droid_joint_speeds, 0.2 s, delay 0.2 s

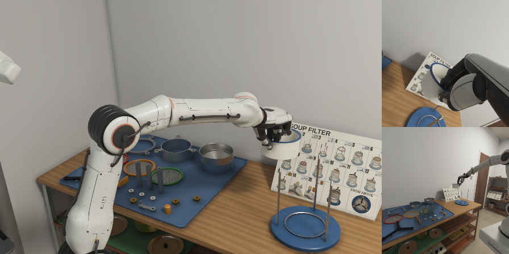R joints 9 14 90 24 29 -45, 787 -43 343, 31 3 -95, 95 10 31, 0, tips 21 57 176, 33 75 177, 10 76 178, -14 61 80, -31 59 72. Torso joints 468. Base. Camera -316 -809 1036, 62 66 -42, 71 -70 -4

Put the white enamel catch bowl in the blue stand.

[0.36, 0.19, -0.22, 0.24, 0.33, -0.57, 1.00, 0.000, 0.000, 0.000, 0.000, 0.000, 0.000, 0.000, 0.000, 0.000, 0.000, 0.000, 0.000, 0.000, 0.000, 0.000, 0.000, 0.000, 0.000, 0.00]
